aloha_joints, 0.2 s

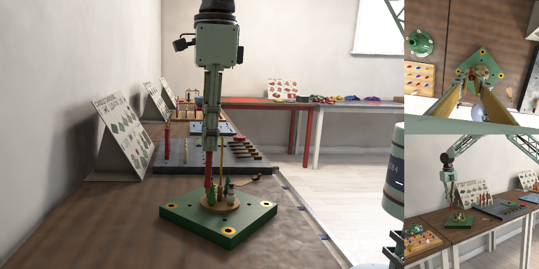R joints -24 46 76 -1 57 23, 873 380 219, 1 0 -100, 2 -100 0, 17. Torso joints 149. Camera 917 1035 381, -4 -97 -22, -100 3 3
[-0.426, 0.809, 1.333, -0.009, 0.987, 0.409, 0.09, 0.149]

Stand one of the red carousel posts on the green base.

[-0.454, 0.802, 1.395, 0.003, 0.946, 0.430, 0.05, 0.149]
